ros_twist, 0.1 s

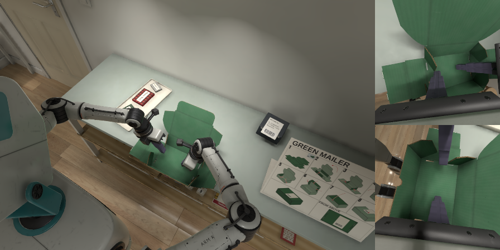R 500 -93 818, -2 33 -94, 100 8 1, 0. L 489 21 858, 14 -31 -94, 6 -94 32, 0. Base. Camera 131 -315 1776, 49 28 -83, 51 -86 2

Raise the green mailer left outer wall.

right_twist: {linear: {x: 0.000, y: 0.000, z: 0.000}, angular: {x: 0.00, y: 0.00, z: 0.00}}
right_gripper: {position: 0.000}
left_twist: {linear: {x: -0.070, y: 0.152, z: 0.124}, angular: {x: -0.28, y: 0.07, z: 0.02}}
left_gripper: {position: 0.000}
cmd_vel: {linear: {x: 0.000, y: 0.000}, angular: {z: 0.00}}
